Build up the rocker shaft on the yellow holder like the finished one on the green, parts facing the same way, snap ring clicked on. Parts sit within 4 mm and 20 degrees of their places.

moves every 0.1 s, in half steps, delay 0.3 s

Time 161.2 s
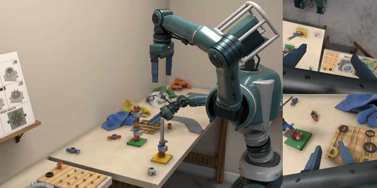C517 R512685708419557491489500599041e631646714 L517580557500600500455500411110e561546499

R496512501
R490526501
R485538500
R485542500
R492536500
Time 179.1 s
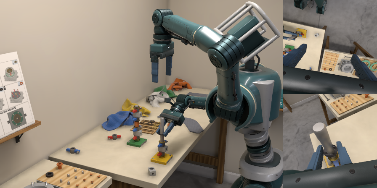C517 R521668624446557438425500566033e608653704 L517580557500600500455500411110e561546499

hold
hold
hold
hold
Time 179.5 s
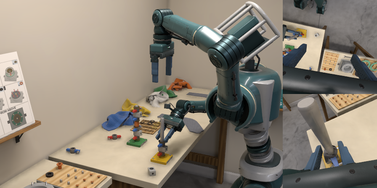C517 R521673624446557439425500566045e609654704 L517580557500600500455500411110e561546499

hold
R510488512e508486514
R522476527
R535466552500504500500
R540466576500508500500
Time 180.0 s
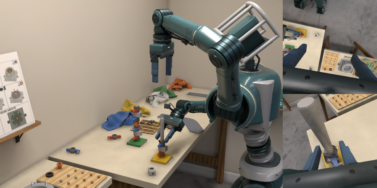C517 R522672625446558439425500566045e609653705 L517580557500600500455500411110e561546499

R534482599500514500500
R522498614498520501497
R517506620498524501500
R516508622500524500500
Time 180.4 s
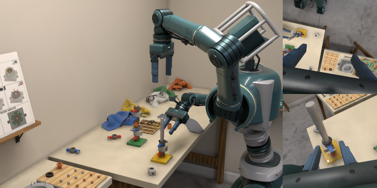C517 R529666640442558442429500571045e622645714 L517580557500600500455500411110e561546499

R515508620500524500500
R514508623500526500500e563444516
R516508622500526500500
R516510622500524500497
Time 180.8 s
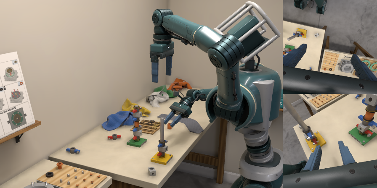C517 R533668665433557453442500582042e639635719 L517580557500600500455500411110e561546499

R515516620500524500500
R516522618500522500500
R516532618500522500500
R515542614500520500500
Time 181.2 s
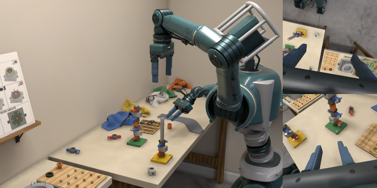C517 R536670691425557466458500591039e650625721 L517580557500600500455500411110e561546499

R512552603500518500500
R512552586500514500500
R509544562500510500500
R504528538502506499500
